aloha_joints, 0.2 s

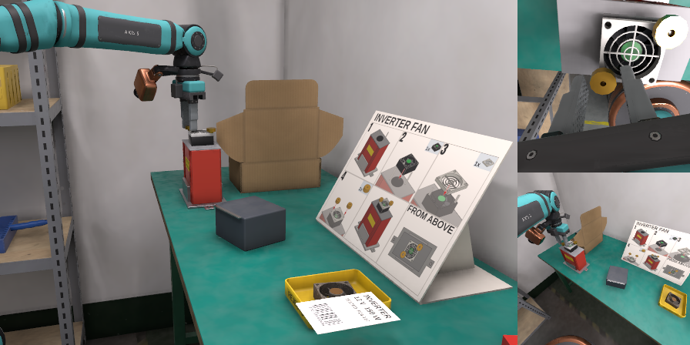R joints -3 3 92 0 85 -165, 690 34 205, 0 0 -100, -21 -98 0, 34. Camera -136 -1016 411, 70 67 -25, 69 -72 0
[-0.053, 0.053, 1.599, 0.003, 1.485, -2.875, 0.31]

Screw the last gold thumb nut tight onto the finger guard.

[-0.053, 0.054, 1.598, 0.002, 1.487, -2.882, 0.31]
